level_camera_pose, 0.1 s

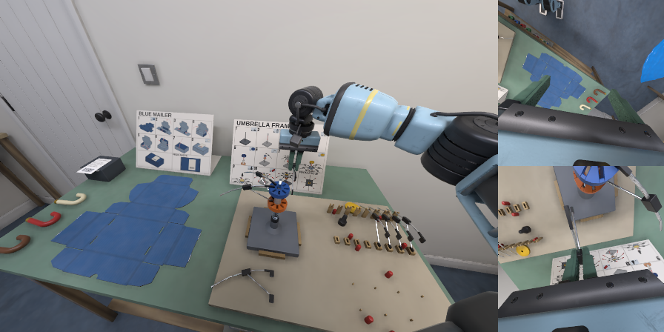R 148 326 448, 0 100 -2, -99 0 16, 8. L -513 64 76, 0 100 0, -98 0 -21, 110. Base. Head -12 36. Camera 1356, 0 59 81, 100 0 0
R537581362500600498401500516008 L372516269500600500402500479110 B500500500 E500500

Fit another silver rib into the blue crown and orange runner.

R527578363500600499401500516000
